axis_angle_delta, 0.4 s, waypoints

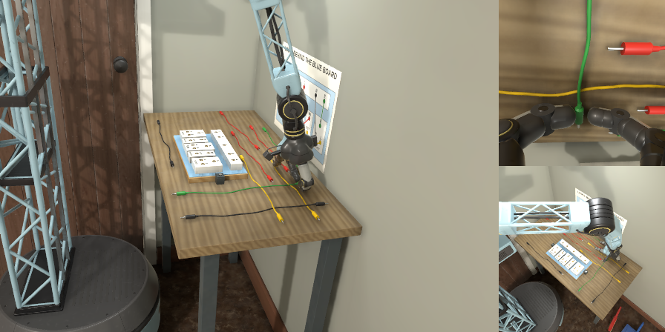R 727 -280 5, 25 10 -96, -10 99 7, 13, tips 0 -19 157, 30 122 159, 0 17 160, -30 125 157. Camera 265 -1342 616, 24 86 -44, 97 -23 8

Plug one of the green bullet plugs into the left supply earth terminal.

position: 0.0 0.0 0.0; rotation: 0.95 -0.31 -0.05 0.1; gripper: 0.7; thumb: 0.0 0.4 0.0; index: 0.0 0.2 -0.2; middle: 0.0 -0.4 0.0; ring: 0.0 0.0 0.0
